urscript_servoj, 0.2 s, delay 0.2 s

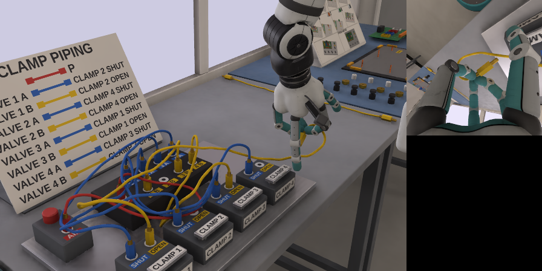R joints -19 27 134 -42 35 57, 402 19 118, -1 -41 -91, 100 0 -1, 0, tips 0 -7 133, 89 -29 145, 5 6 132, -6 6 133, -89 -29 145. Torso joints 802. Base. Camera -2 843 558, 57 -69 -45, -77 -64 -1
servoj([-0.3380, 0.4647, 2.3417, -0.7263, 0.6173, 0.9939])
rq_move(255)
set_thumb([0.000, -0.007, 0.133])
set_index([0.089, -0.029, 0.145])
set_middle([0.005, 0.006, 0.132])
set_ring([-0.006, 0.006, 0.133])
set_little([-0.089, -0.029, 0.145])
set_torso([0.802])
set_base([0.000, 0.000, 0.0000])

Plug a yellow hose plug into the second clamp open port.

servoj([-0.3430, 0.5652, 2.3198, -0.8081, 0.5541, 1.0956])
set_thumb([0.000, 0.003, 0.125])
set_middle([0.000, 0.000, 0.126])
set_ring([0.001, -0.002, 0.126])
set_little([-0.089, -0.029, 0.146])
set_base([0.000, 0.000, 0.0002])
